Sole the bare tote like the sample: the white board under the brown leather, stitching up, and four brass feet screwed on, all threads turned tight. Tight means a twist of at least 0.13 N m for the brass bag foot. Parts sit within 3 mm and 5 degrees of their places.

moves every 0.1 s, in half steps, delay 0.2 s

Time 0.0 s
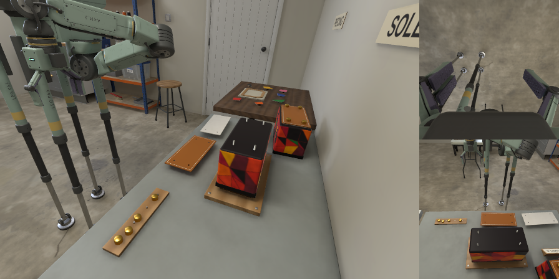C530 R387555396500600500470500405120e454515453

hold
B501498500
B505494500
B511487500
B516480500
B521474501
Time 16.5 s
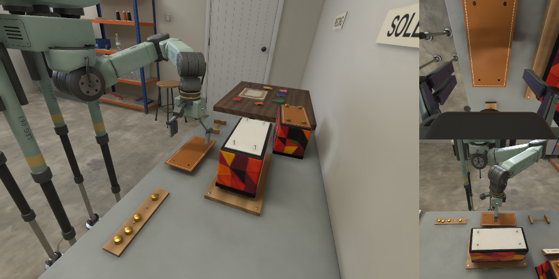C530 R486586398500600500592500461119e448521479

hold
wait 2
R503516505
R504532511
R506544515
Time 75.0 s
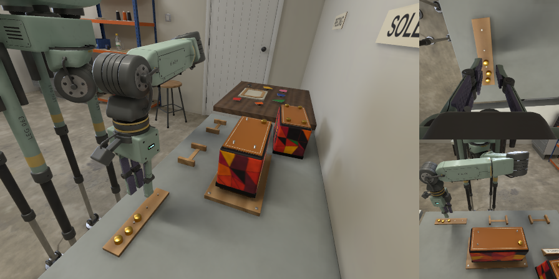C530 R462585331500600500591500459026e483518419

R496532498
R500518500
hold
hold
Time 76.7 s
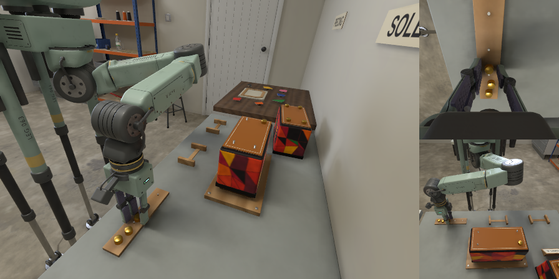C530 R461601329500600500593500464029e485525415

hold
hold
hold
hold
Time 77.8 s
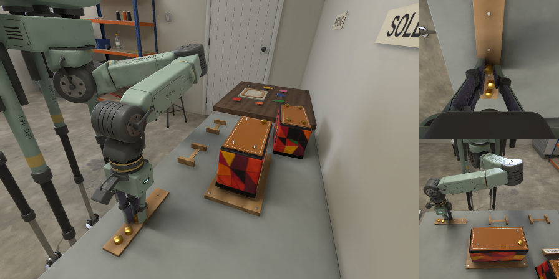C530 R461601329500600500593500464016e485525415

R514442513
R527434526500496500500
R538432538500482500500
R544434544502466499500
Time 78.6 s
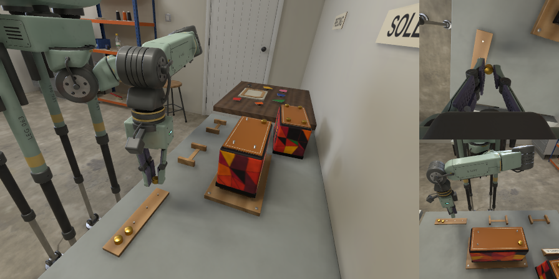C530 R472577341501600500600499495016e479513430

R551438549502406499500e479486540
R550440550502402499500e475480537
R553448552500398500500e476484535
R558452557500394500500e476486535
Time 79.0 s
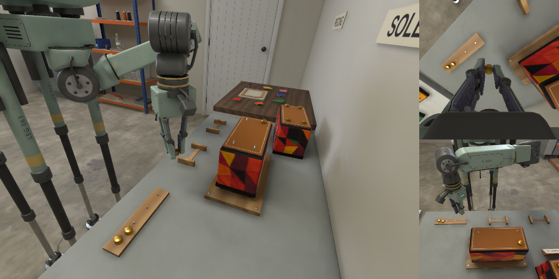C530 R484562353500600500575500566016e474511442

R562464559501394502500e472478532
R564472563503390501500e476484530
R565484564502390499500e482498529
R566492563502392499500e481494527
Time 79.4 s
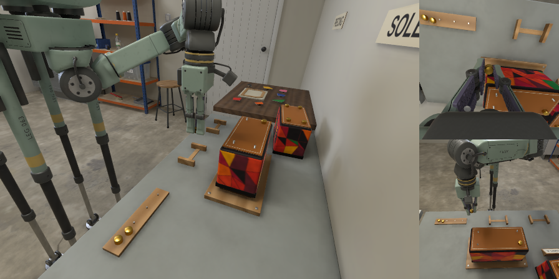C530 R496554364499600500515500599016e469508448

R566498563500394500500e480488521
R566498563502394499500e489504520
R566500566502394499500e491506517
R563502561500398500500e488494511
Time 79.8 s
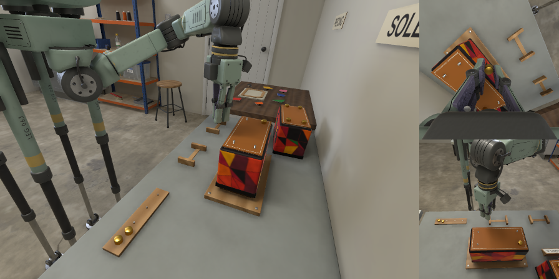C530 R512552380499600500431499573016e465507455

R555502556501404497500e487484505
R552500551501406497500
R547502545502414499500
R541506539500422500500
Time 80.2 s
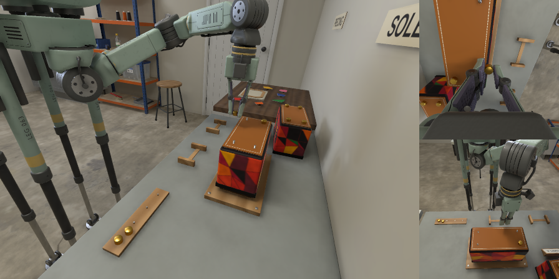C530 R524553392500600500400500508016e463505456

R534510531500440500500
R528512528502456499500
R520516519502476499500
R511520512
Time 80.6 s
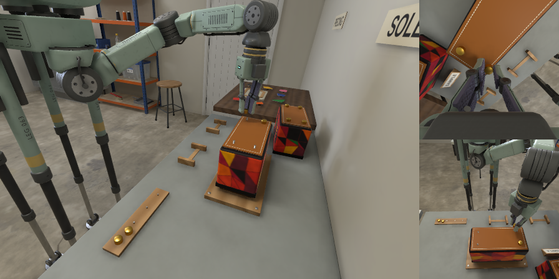C530 R532555399499600500408499462016e462503455

R505518504
R501512502
R500506500
hold
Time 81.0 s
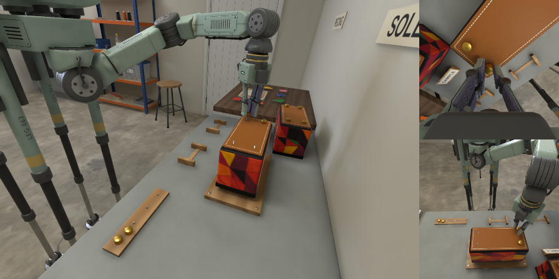C530 R534558401499600500409500458016e463505456

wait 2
R499504498
R500508500
R500510500
R500510500
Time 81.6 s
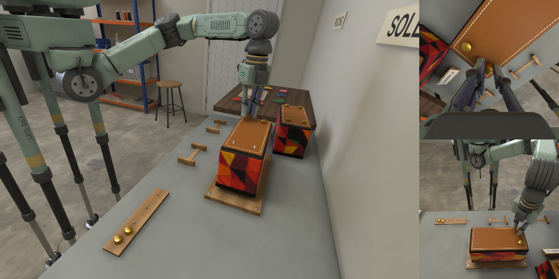C530 R534559401499600500409500458016e463505456

hold
R500504500
hold
hold
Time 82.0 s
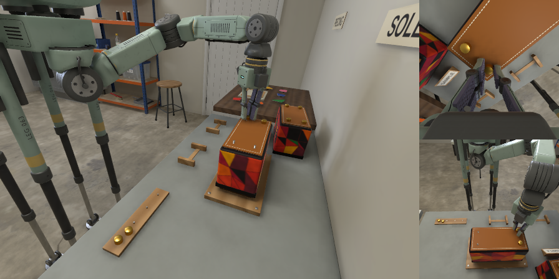C530 R534561401499600500409500458016e463506456

R500500500500530500500
R500500500500562500500
R500500500500590500500
R500500500500608500500
R500500500498620501500
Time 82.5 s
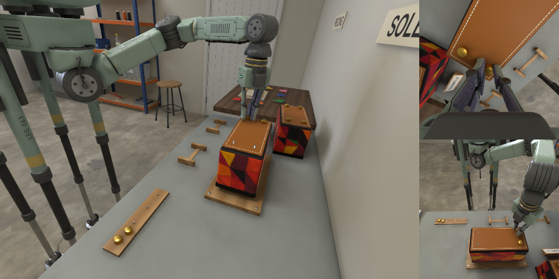C530 R534561401500600500402500480016e464507457

R500500500498620501500
R500500500500618500500
R500500500500622500500
R500500500500620500500e511530503
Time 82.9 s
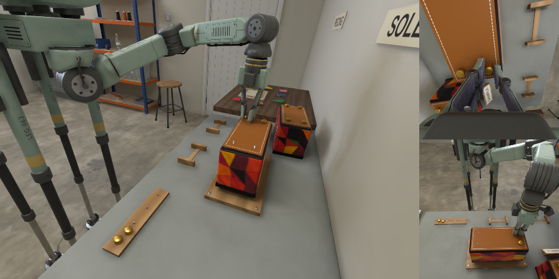C530 R534561401499600500419499559016e465512458

R500500500500620500500
R500500500498620501500
R500500500498618501500
R500500500500622500500e500500500
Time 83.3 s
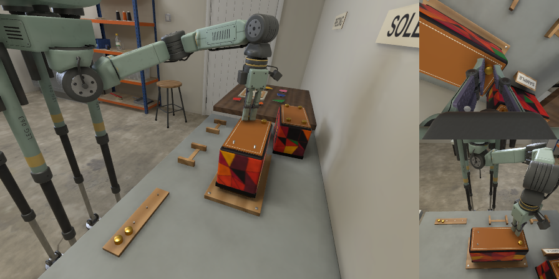C530 R534561401500600501507499600016e468519459

R500500500500622500500e497490499
R500500500500622500500
R500500500500618500500
R500500500500622500500e500498500
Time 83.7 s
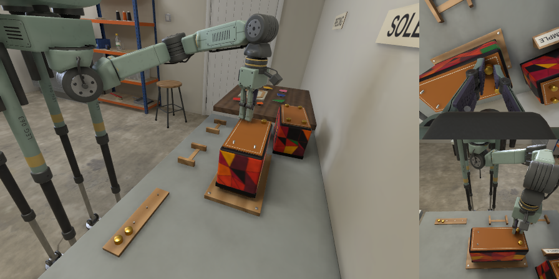C530 R534561401500600500576500565016e467519459

R500500500500620500500
R500500500500620500500
R500500500500620500500e499494498
R500500500500620500500e496484498
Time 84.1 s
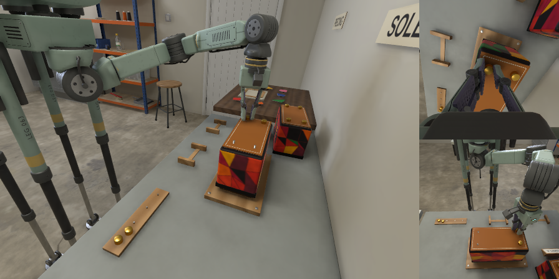C530 R534561401501600500598499482016e468520459

R500500500500620500500
R500500500500620500500
R500500500500618500500e499494498
R500500500500616500500
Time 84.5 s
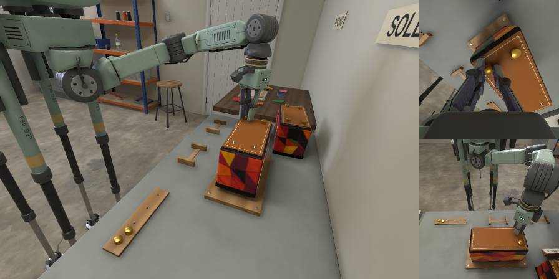C530 R534561401500600499547500412016e468520459

R500500500502602499510e500498500
R500500500502538499508
R500500500500464500500
R500500500500414500500
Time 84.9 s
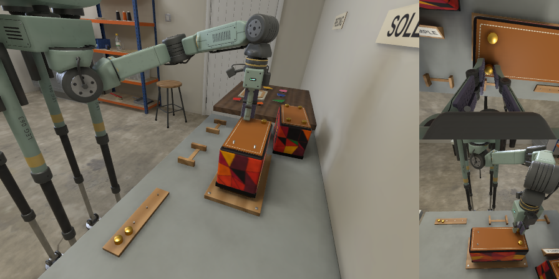C530 R534561401500600500463500407018e468520459

R500500500500390500500
R500498500500380500500
R500498500500378500500
R501500502500380500500
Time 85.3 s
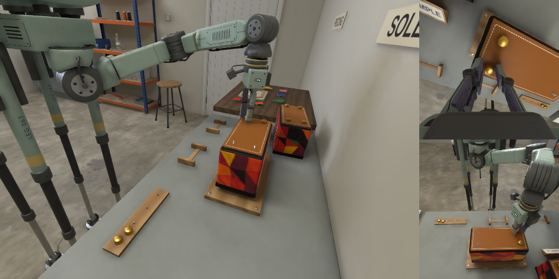C530 R534561401500600500515500401024e467517459

R501500502499380498500
R500500500499378498500
R500500500500380500500
R500500500500378500500e498492497
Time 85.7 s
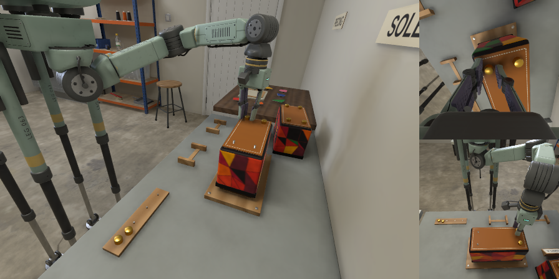C530 R534561401500600500587500451024e465513458

R500498500500380500500
R500500500500378500500e501504502
R500498500500380500500
R500502500500380500500e497496499
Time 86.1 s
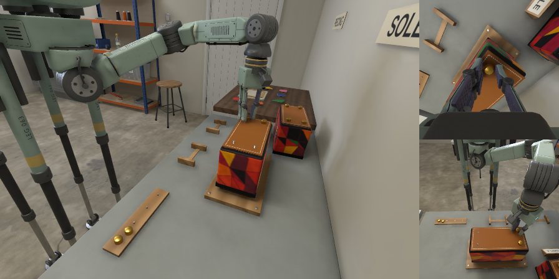C530 R534561401500600500593500537024e464509458

R498500501500378500500e501506502
R500500500500380500500
R500500500500380500500e500500500
R500498500500378500500e501504502
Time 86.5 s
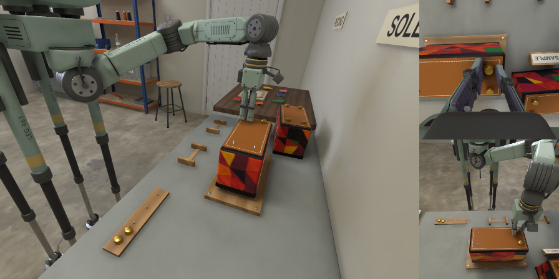C530 R534561401500600500519500598024e464509458

R498500501500380500500
R498500501500378500500e500500500
R499500498500378500500
R501500497500376500500e503508501
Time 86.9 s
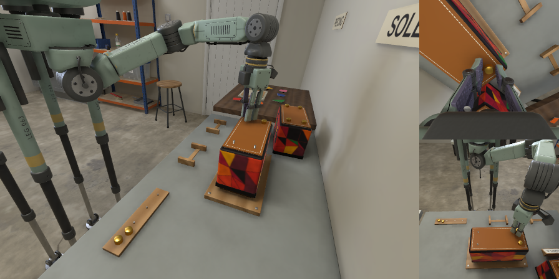C530 R534561401500600500444500583024e464509458

R500498500500380500500e503506501
R500500500500384500500
R500500500500394500500
R499500498500436500500
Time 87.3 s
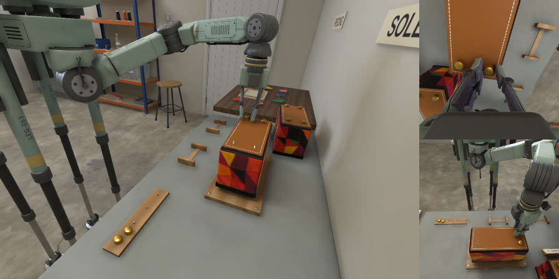C530 R534560401500600500400500508024e464510458

R500500500
hold
hold
R500500500500530500488
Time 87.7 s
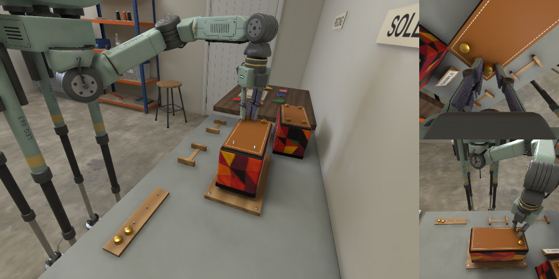C530 R534560401500600500409500458024e463507457

R500500500500562500500
R500500500500590500500
R498500501500610500500
R500500500500618500500
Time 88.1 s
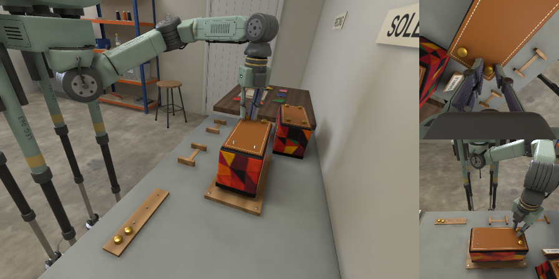C530 R534560401500600500402500479020e464508457

R500500500500620500500e510530506
R500500500500622500495
R500500500500622500500
R500500500500620500500
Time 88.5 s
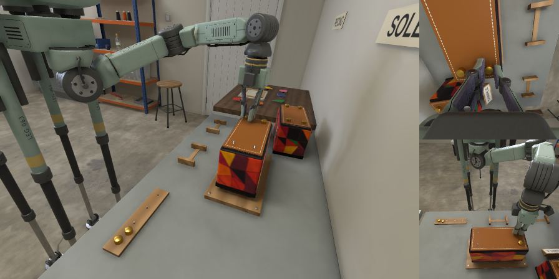C530 R534560401500600500427500568016e466515459

R500500500500622500500
R500500500500622500500
R500502500498622501500e503508501
R500502500498620501500e500498500
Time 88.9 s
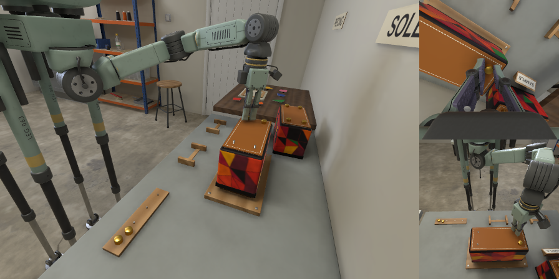C530 R534560401500600501508499600016e467519459

R500502500500618500500
R500502500500618500500
R500502500500622500500e501494497
R500502500500622500500
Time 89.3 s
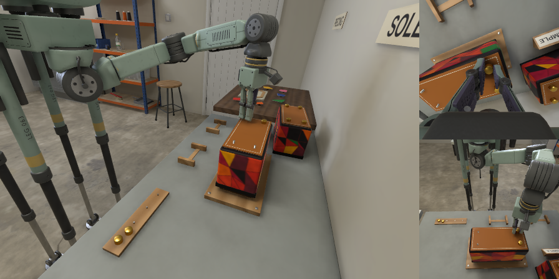C530 R534560401500600500575500566016e467519459

R500502500500620500500
R500502500500620500500e504510500
R499502498500620500500e499490498
R499502498502622499500
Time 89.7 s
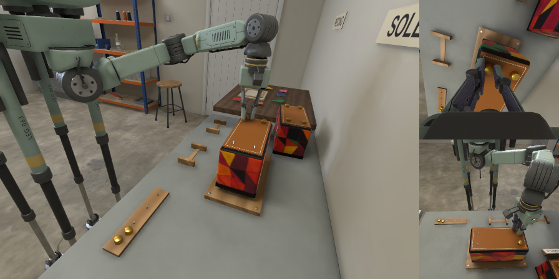C530 R534561401500600500598500481016e468520459

R500502500502622499500
R500502500500622500500e501494497
R500502500501620502500
R500502500500618500500e502502499
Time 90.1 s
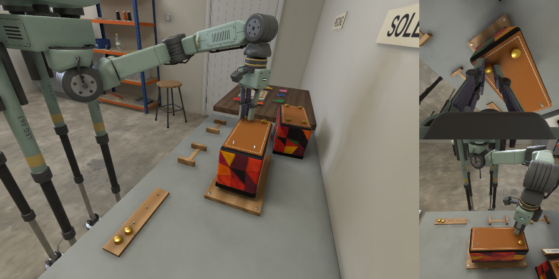C530 R534561401501600500547500412016e468521459

R500500500500602500510
R500500500500536500508
R500500500500466500500
R500500500500416500500
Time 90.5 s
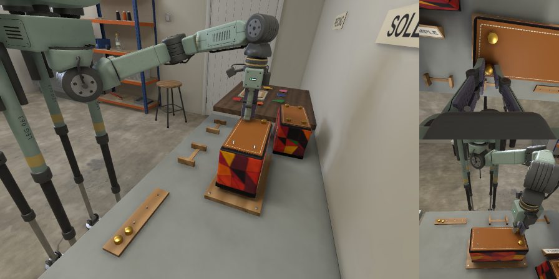C530 R534561401500600500463500407017e468520459

R500500500500392500500
R502500499500380500500
R500500500500380500500
R501500502500380500500
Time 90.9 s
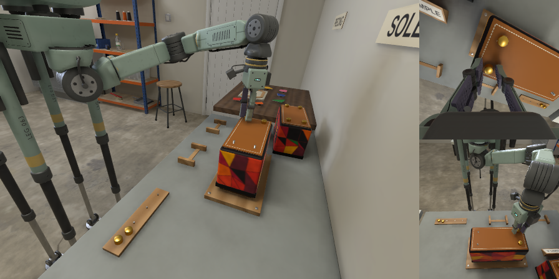C530 R534561401500600500516500401024e467518459

R501500502500378500500
R500498500500378500500
R500498500500378500500
R500500500500380500500
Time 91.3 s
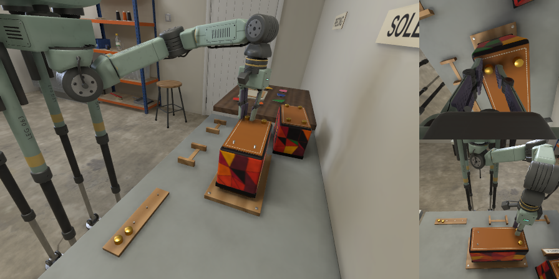C530 R534561401500600500586500450024e466514458

R501500502500378500500e497494499
R501500502500378500500
R500500500500378500500e501506502
R498500501500380500500
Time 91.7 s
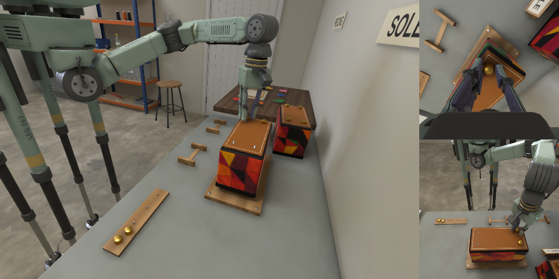C530 R534561401500600500588500547024e464509458

R500502500500382500500e497494499
R500500500500382500500e501504502
R499500498500378500500
R498500501500378500500e501502502
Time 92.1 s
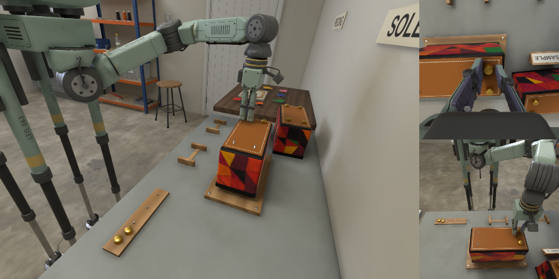C530 R534561401500600500530500595024e464509458

R498498501500380500500e501504502
R499500498500382500500e502504499
R499500498500380500500e502502499
R499500498500380500500
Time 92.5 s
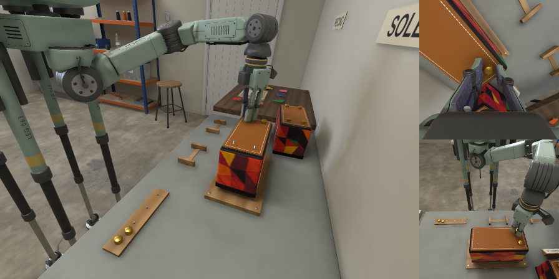C530 R534561401500600500435500576024e464510458

R500500500500380500500e503504501
R500500500500384500500
R502502499500394500500e498492497
R500500500500434500500
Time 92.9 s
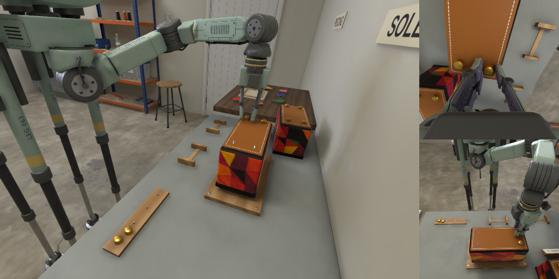C530 R534561401500600500400500497024e464509458

hold
hold
hold
R500500500500530500488
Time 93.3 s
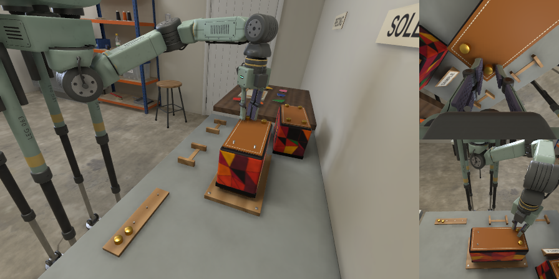C530 R534561401500600500409500459024e464508458

R500500500500562500500
R500500500500590500500
R500500500500610500500
R500500500500620500500
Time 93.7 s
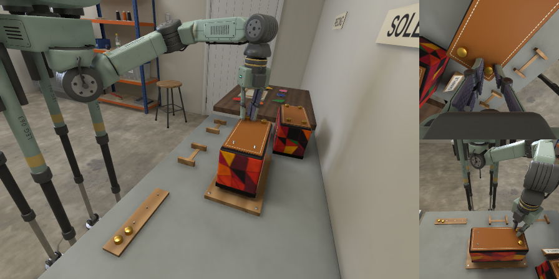C530 R534561401500600500402500479018e464510458

R500500500500620500500
R500500500500620500495
R500500500500622500500
R500500500500620500500
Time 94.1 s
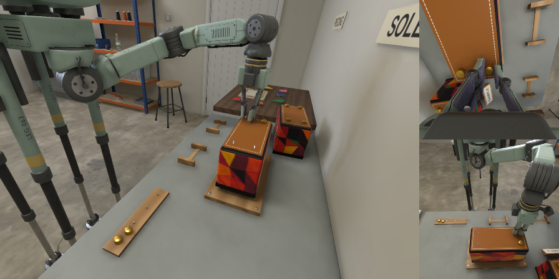C530 R534561401500600500427500568016e466516459

R500500500500620500500
R500500500500620500500
R500500500500622500500e502500499
R500500500500622500500
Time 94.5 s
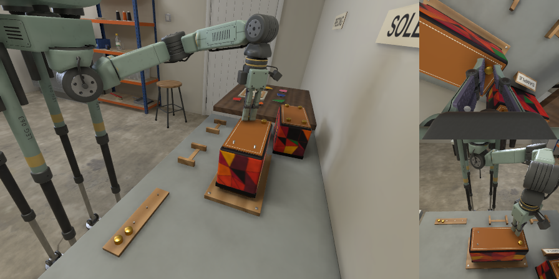C530 R534561401500600501507499600016e468520459

R500500500500618500500
R500500500500622500500e503502498
R500500500500622500500e497490499
R500500500500622500500
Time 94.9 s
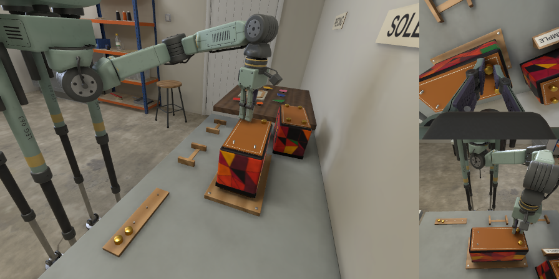C530 R534561401501600500576499565016e468520459

R500500500501622502500
R500500500501620502500e501496497
R499500498500618500500e497488499
R500500500500620500500
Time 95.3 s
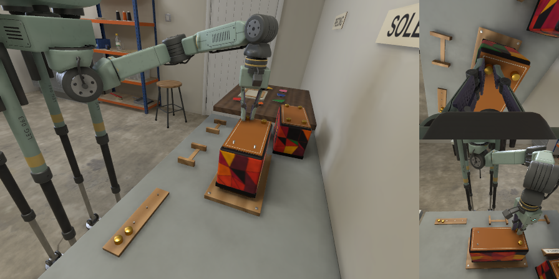C530 R534561401500600500596500470016e468520459

R500500500500622500500e503504498
R500500500500622500500e497492499
R500500500500620500500
R500500500500614500500
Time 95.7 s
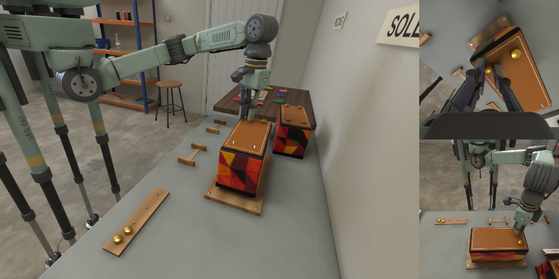C530 R534561401500600500547500412016e468520459

R500500500500600500510
R500500500500538500508
R500500500500466500500
R500500500500414500500
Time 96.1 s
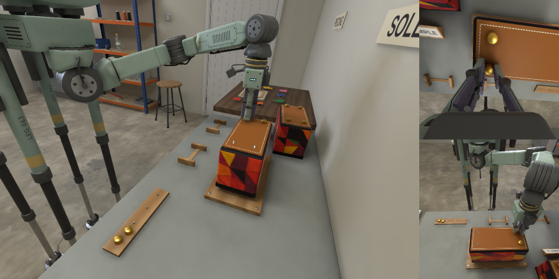C530 R534561401500600500466500406018e468522459

R500500500500390500500
R500500500500382500500
R500500500500380500500
R500500500500378500500
